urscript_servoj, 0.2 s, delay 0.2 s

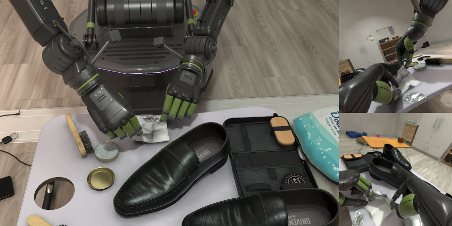R joints 71 14 -122 51 -18 12 139, 574 -19 310, -14 37 -92, 88 48 6, 0, tips 16 39 123, 17 54 124, 7 45 63, -10 42 57, -22 41 52. L joints 8 10 -30 72 -2 -2 34, 522 44 278, 45 -42 -79, -84 10 -54, 0, tips 15 -38 124, 16 -56 126, 6 -44 75, -10 -40 66, -22 -39 60. Torso joints 20. Camera 1152 13 883, -74 5 -67, 7 100 0
servoj([1.2307, 0.2498, -2.1255, 0.8918, -0.3108, 0.2099, 2.4173]) # right
rq_move(255) # right
set_thumb([0.016, 0.039, 0.123]) # right
set_index([0.017, 0.054, 0.124]) # right
set_middle([0.007, 0.045, 0.063]) # right
set_ring([-0.010, 0.042, 0.057]) # right
set_little([-0.022, 0.041, 0.052]) # right
servoj([0.1329, 0.1726, -0.5166, 1.2588, -0.0324, -0.0366, 0.5883]) # left
rq_move(255) # left
set_thumb([0.015, -0.038, 0.124]) # left
set_index([0.016, -0.056, 0.126]) # left
set_middle([0.006, -0.044, 0.075]) # left
set_ring([-0.010, -0.040, 0.066]) # left
set_little([-0.022, -0.039, 0.060]) # left
set_torso([0.020])

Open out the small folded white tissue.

servoj([1.1863, 0.1699, -2.1253, 0.6849, -0.2597, 0.2999, 2.4777]) # right
set_thumb([0.016, 0.041, 0.122]) # right
set_index([0.016, 0.052, 0.123]) # right
set_ring([-0.010, 0.043, 0.057]) # right
set_little([-0.021, 0.041, 0.052]) # right
servoj([0.1335, 0.1713, -0.5162, 1.2535, -0.0331, -0.0337, 0.5876]) # left
rq_move(252) # left
set_thumb([0.014, -0.034, 0.125]) # left
set_middle([0.006, -0.044, 0.074]) # left
set_ring([-0.011, -0.040, 0.066]) # left
set_little([-0.021, -0.039, 0.059]) # left
